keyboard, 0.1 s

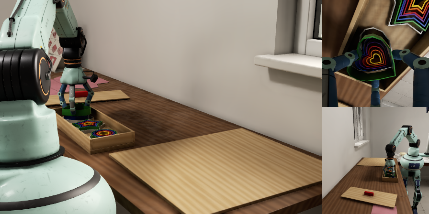R -305 426 1558, 1 100 -2, -85 0 -53, 70, tips 0 -42 146, 37 21 147, -38 22 147. Base. Camera 1325, 0 26 97, 100 0 0

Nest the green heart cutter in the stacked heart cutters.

> f3 x15
